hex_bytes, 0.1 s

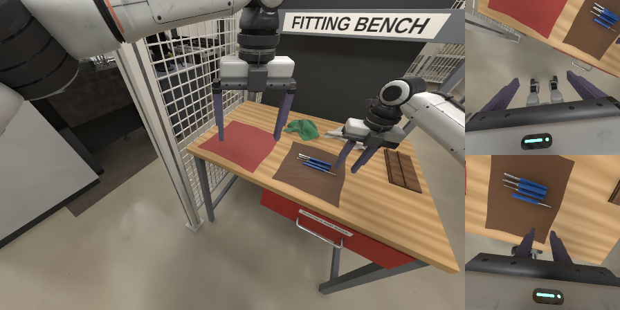R 396 398 367, -1 100 0, 92 0 -40, 40. L 42 228 321, 0 100 0, 100 0 0, 128. Base. Head 0 43. Camera 1376, 0 68 73, 100 0 0

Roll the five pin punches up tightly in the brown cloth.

800800800800800800B008008008008008008000008E47FC766800800
